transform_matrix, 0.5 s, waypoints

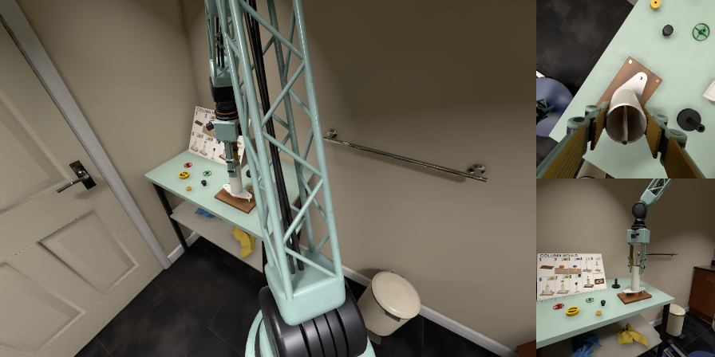R 545 -413 193, 0 1 -100, 46 -89 0, 57. Camera 25 137 740, 41 -66 -63, -85 -53 0
matrix: 0.886 0.464 -0.001 0.545 0.464 -0.886 0.005 -0.413 0.001 -0.005 -1.000 0.193; gripper: 0.057

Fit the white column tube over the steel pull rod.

matrix: 0.882 0.471 0.000 0.545 0.471 -0.882 0.004 -0.413 0.002 -0.004 -1.000 0.181; gripper: 0.047
